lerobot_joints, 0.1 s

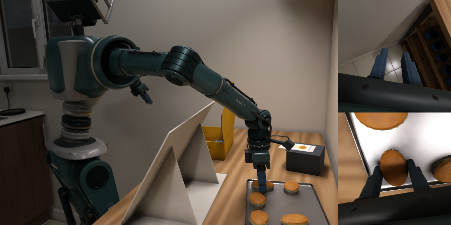R joints 85 95 -120 83 92 -52 43, 285 -627 18, 4 -6 -100, -81 -59 0, 45. L joints 43 51 -46 118 43 -79 43, 509 221 169, 57 -9 -82, -16 -99 0, 26. Torso joints 491. Base. Camera -491 -1094 431, 64 74 -20, 75 -66 -4
{"right_j1.pos": 84.8, "right_j2.pos": 94.8, "right_j3.pos": -120.1, "right_j4.pos": 83.4, "right_j5.pos": 91.6, "right_j6.pos": -51.8, "right_j7.pos": 43.1, "right_grip.pos": 41, "left_j1.pos": 43.2, "left_j2.pos": 51.3, "left_j3.pos": -46.4, "left_j4.pos": 118.3, "left_j5.pos": 43.2, "left_j6.pos": -79.4, "left_j7.pos": 43.0, "left_grip.pos": 23, "t1.pos": 490.8, "forward.pos": 0.0, "left.pos": 0.0, "turn_left.pos": 0.0}

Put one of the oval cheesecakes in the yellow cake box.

{"right_j1.pos": 89.9, "right_j2.pos": 97.4, "right_j3.pos": -120.7, "right_j4.pos": 85.7, "right_j5.pos": 89.1, "right_j6.pos": -56.1, "right_j7.pos": 43.4, "right_grip.pos": 39, "left_j1.pos": 43.2, "left_j2.pos": 51.4, "left_j3.pos": -46.3, "left_j4.pos": 118.5, "left_j5.pos": 43.3, "left_j6.pos": -79.5, "left_j7.pos": 43.0, "left_grip.pos": 23, "t1.pos": 490.0, "forward.pos": 0.1, "left.pos": 0.1, "turn_left.pos": 0.0}
